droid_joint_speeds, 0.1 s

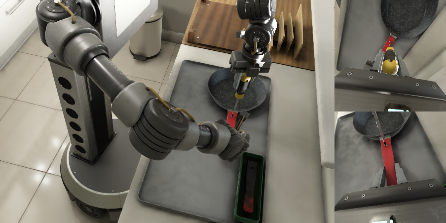R joints 84 26 -123 84 -16 28 -123, 533 -68 38, -14 71 -69, 98 19 0, 27. L joints 111 -3 -113 86 -68 22 117, 520 3 204, 0 2 -100, 88 47 1, 33. Torso joints 746. Base. Camera 588 -800 941, -24 61 -76, 90 43 6

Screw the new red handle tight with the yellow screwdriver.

[0.00, 0.00, 0.00, 0.00, 0.00, 0.00, 0.00, 1.00, 0.15, -0.04, -0.24, 0.10, 0.32, 0.09, -2.07, 0.79, -0.001, 0.000, 0.000, 0.00]
